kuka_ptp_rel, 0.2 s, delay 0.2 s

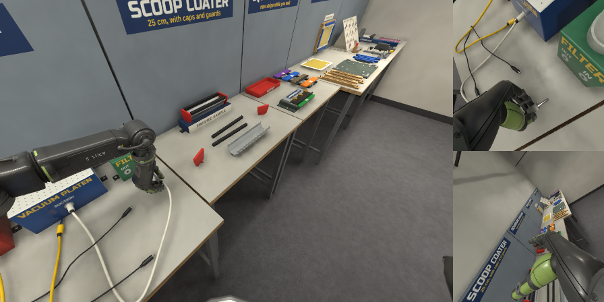R joints 111 52 -55 116 -128 92 -42, 499 -210 1430, 80 56 -19, 57 -82 -3, 96, tips 15 -12 123, 21 106 124, 4 106 125, -13 107 122, -28 104 102. L joints 82 35 -94 86 -97 88 2, 526 178 883, 34 -37 -87, 54 -68 50, 9, tips 16 -35 124, 22 -60 126, 4 -59 125, -12 -55 123, -28 -55 110. Torso joints 430. Base. Camera 105 -11 1403, 71 -9 -69, -13 -99 0

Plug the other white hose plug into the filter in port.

L: GRIP(0.0)
